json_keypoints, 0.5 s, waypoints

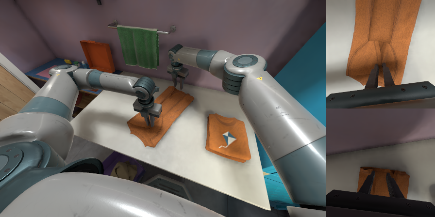R 762 113 63, 23 -10 -97, -34 -94 2, 42. L 421 196 32, 0 0 -100, -2 -100 0, 16. Base. Head 18 50. Camera 129 26 566, 61 20 -77, 31 -95 0
{"right": {"points": [734.6, 124.5, 179.5, 772.1, 141.9, 62.6, 751.3, 83.8, 63.6]}, "left": {"points": [420.6, 196.1, 152.4, 420.2, 178.1, 32.4, 421.0, 213.8, 32.3]}, "base": [0.0, 0.0, 0.000], "head": [0.312, 0.874]}

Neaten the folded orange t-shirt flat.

{"right": {"points": [711.8, 154.6, 172.8, 747.0, 170.4, 55.0, 729.6, 111.2, 58.1]}, "left": {"points": [420.3, 201.8, 152.3, 419.9, 187.2, 32.4, 420.5, 216.0, 32.3]}}
